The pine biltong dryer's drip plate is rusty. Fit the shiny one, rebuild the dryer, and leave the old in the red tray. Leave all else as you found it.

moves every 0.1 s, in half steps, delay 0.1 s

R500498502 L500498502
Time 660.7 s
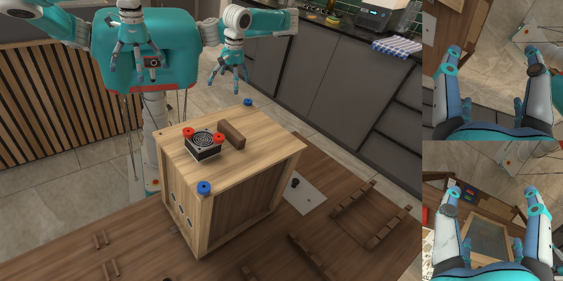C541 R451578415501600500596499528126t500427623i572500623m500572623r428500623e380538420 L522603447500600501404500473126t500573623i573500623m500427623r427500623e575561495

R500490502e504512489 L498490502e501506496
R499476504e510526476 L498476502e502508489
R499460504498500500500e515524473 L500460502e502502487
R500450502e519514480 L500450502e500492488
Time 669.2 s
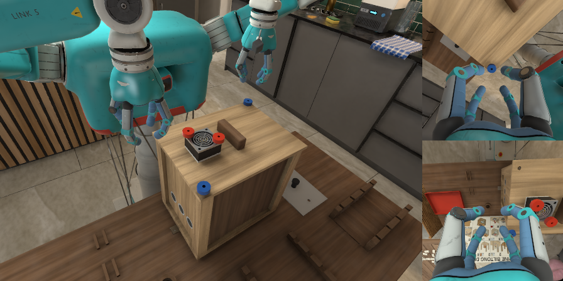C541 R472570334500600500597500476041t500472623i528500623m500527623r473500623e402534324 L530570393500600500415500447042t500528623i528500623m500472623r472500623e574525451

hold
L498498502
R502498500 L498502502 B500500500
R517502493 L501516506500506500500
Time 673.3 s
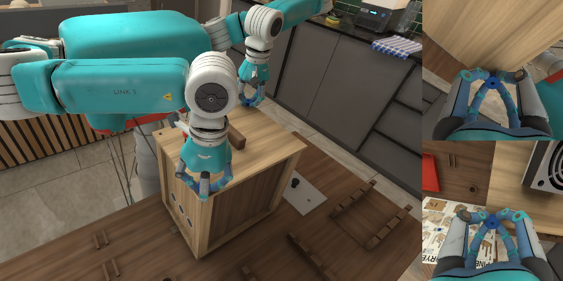C541 R502591319500600500599500516022t500483622i516500621m500518622r481500622e430548328 L532593397500600500431500428021t500517622i516500621m500483622r482500622e578532453

R500496502500398500500t500511495i485500492m500482491r519500490 L498496500500390500500t500488493i483500491m500518490r519500489
R500496502500398500500t500512493i482500490m500480489r521500488e500502500 L498496500500392500500t500486492i481500490m500521488r521500488
R500496502500396500500t500513493r522500488 L498496500500392500500
R501496504500398500500i481500489m499479488 L496496501498392500500
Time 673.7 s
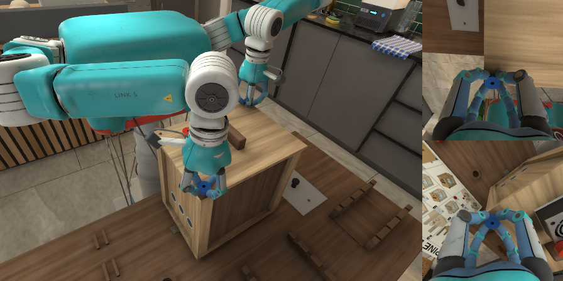C541 R502591318500600500560500580021t500483622i517500621m500517622r482500622e430549328 L532593397500600500506500400020t500516622i516500621m500483622r483500622e576528454

R501496504500398500500 L496496501498392500500e489480504
R501496504500398502500 L496496501500392500500
R499496504500398502500 L496496501500392500500
R499496504502398500500e500500500 L496496499498392502500e489482504
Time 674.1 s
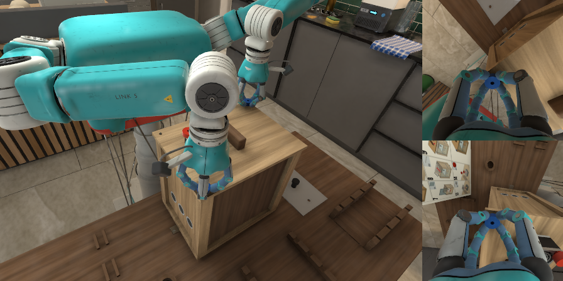C541 R502591318500600500497500600021t500483622i517500621m500517622r483500622e431550327 L532593397500600500570500428020t500516622i517500622m500483622r483500622e575526455

R499496504502396500500 L496496499498392502500
R499496504500398500500 L496496499500392500500
R499496504500398502500 L496496499500392500500
R499496504500404502500 L496496499498400500500e484478503
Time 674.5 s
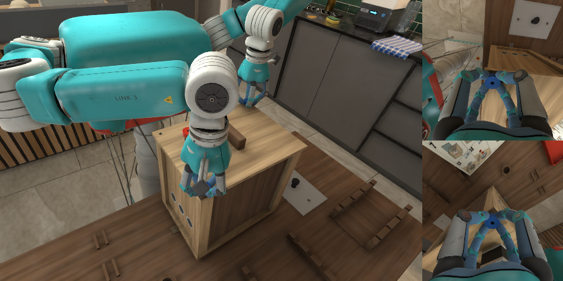C541 R502591318500600500429500570021t500483622i517500621m500517622r483500622e430551327 L532593397500600500600500501020t500516622i517500622m500483622r483500622e572522455

R499496506500440500500 L496496499498438500500
L496496499500478500500
R499496504500496500500
hold
